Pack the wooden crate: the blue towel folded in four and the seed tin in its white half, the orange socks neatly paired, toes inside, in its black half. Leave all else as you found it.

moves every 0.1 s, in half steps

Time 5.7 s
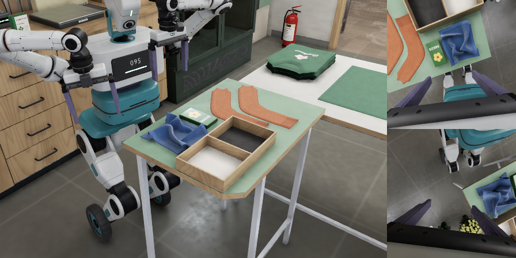C533 R416658511513599500597488522128e334598522 L475645566500600500423500436128e523591622

R463498471511550487500e444554507
R466504475515550487500e448564502
R470510480519550484500e454572500
R477516484523548486500e463578493
R485520489525544488500
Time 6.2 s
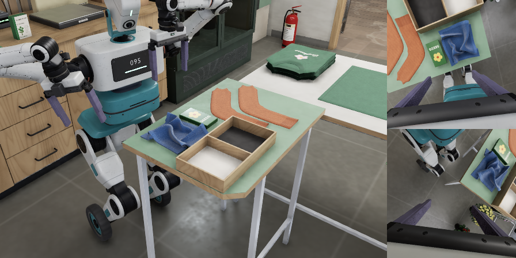C533 R408660504528596507593474473128e320617522 L475645566500600499423500436128e524591622

R496524496527542490500
R508528503529538492500e500584474
R519528508530532496500e509576469
R529528514530528500500e523578462
R538526519528524502500e538574453
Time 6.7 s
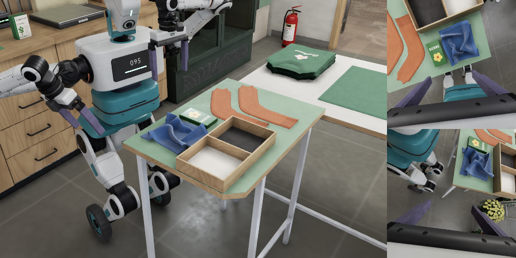C533 R411667505539589521576481437128e321640514 L475644566500600499423500436128e523591622

R546524524525518506500e552564450
R550516528521514510500e562546449
R555512530517512513500e574536448
R553510532513510515500e580526451
R551506534507508517500e583508455
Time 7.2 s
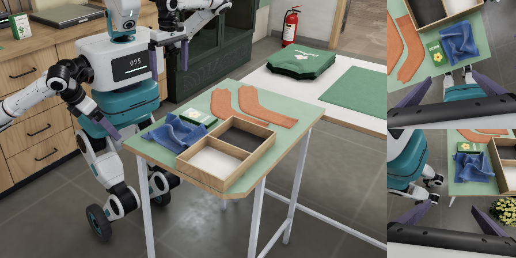C533 R425671513534588533567502426128e339653500 L475645566500600500423500436128e523591622

R549502534502508520500e585494459
R543502533496506522500e585480465
R538500527492506521500e578472471
R534500525488508519500e572466478
R528500520486510519500e571464484 Le500504502
